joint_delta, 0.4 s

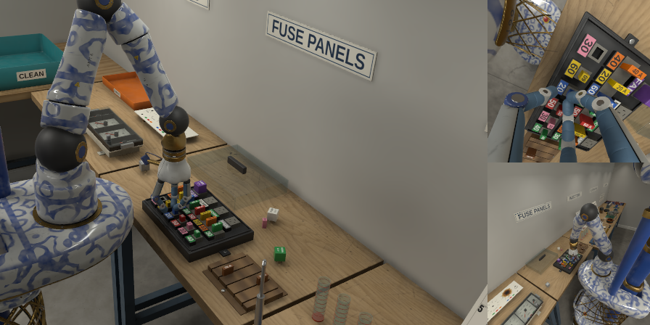R joints -39 23 -47 143 42 26 -45, 336 -21 71, 1 0 -100, 100 -1 1, 11, tips 0 -28 146, 6 1 145, -6 2 145. Torso joints 541. Base. Camera -242 -1103 874, 52 71 -48, 82 -56 7

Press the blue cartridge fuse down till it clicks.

R515512518498517495486509t500499501i501509504m499507504 T498 B500500500
